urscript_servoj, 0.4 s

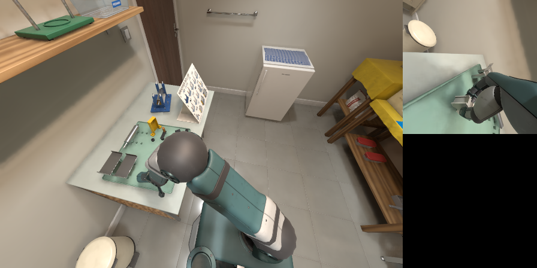R joints -75 43 117 -24 -38, 209 530 50, 41 11 -90, -26 97 0, 17, tips 15 31 124, 21 62 126, 4 63 125. Torso joints 660. Base. Camera 13 190 803, 59 13 -80, 21 -98 0
servoj([-1.3133, 0.7499, 2.0481, -0.4231, -0.6676])
rq_move(210)
set_thumb([0.015, 0.031, 0.124])
set_index([0.021, 0.062, 0.126])
set_middle([0.004, 0.063, 0.125])
set_torso([0.660])
set_base([0.000, 0.000, 0.0000])

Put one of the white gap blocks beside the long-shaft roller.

servoj([-1.3296, 0.6326, 1.9081, -0.1666, -0.6623])
rq_move(249)
set_thumb([0.016, 0.040, 0.122])
set_index([0.021, 0.056, 0.124])
set_middle([0.004, 0.061, 0.124])
set_base([0.000, 0.000, 0.0001])
